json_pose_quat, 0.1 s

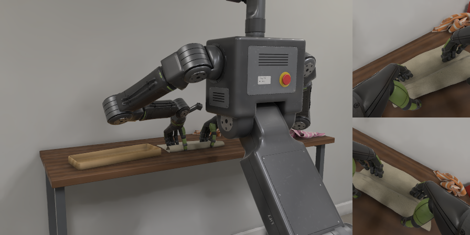R 436 -86 22, 0 24 -97, 100 0 0, 67, tips 15 6 125, 21 88 126, 4 87 125, -13 88 122, -28 88 109. L 440 52 20, 1 -24 -97, -100 -2 0, 67, tips 15 -5 125, 21 -86 126, 4 -88 125, -12 -88 122, -27 -87 109. Base. Camera -835 729 376, 88 -45 -16, -46 -89 0
{"right": {"position": [0.436, -0.086, 0.022], "rotation": [0.087, -0.701, -0.702, -0.084], "gripper": 0.067, "thumb": [0.015, 0.006, 0.125], "index": [0.021, 0.088, 0.126], "middle": [0.004, 0.087, 0.125], "ring": [-0.013, 0.088, 0.122], "little": [-0.028, 0.088, 0.109]}, "left": {"position": [0.440, 0.052, 0.020], "rotation": [0.083, 0.710, -0.694, 0.086], "gripper": 0.067, "thumb": [0.015, -0.005, 0.125], "index": [0.021, -0.086, 0.126], "middle": [0.004, -0.088, 0.125], "ring": [-0.012, -0.088, 0.122], "little": [-0.027, -0.087, 0.109]}, "base": [0.000, 0.000, 0.000]}

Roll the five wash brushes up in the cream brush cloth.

{"right": {"gripper": 0.048, "thumb": [0.015, 0.015, 0.125], "index": [0.021, 0.077, 0.126], "middle": [0.004, 0.075, 0.125], "ring": [-0.013, 0.076, 0.122], "little": [-0.028, 0.078, 0.109]}, "left": {"position": [0.440, 0.052, 0.021], "gripper": 0.048, "thumb": [0.015, -0.015, 0.125], "index": [0.021, -0.075, 0.126], "middle": [0.004, -0.076, 0.125], "ring": [-0.012, -0.076, 0.122], "little": [-0.027, -0.076, 0.109]}}
